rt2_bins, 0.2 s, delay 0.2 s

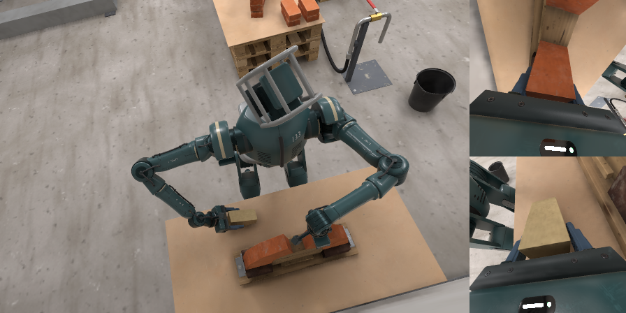R 254 -224 47, -3 80 -60, 100 4 0, 70. L 446 54 225, -1 11 -99, -100 -4 1, 54. Base. Camera 679 -173 1338, -50 0 -86, 19 97 -12

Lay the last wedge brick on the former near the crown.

0 128 128 128 126 128 128 186 128 128 126 129 128 128 88 128 128 128
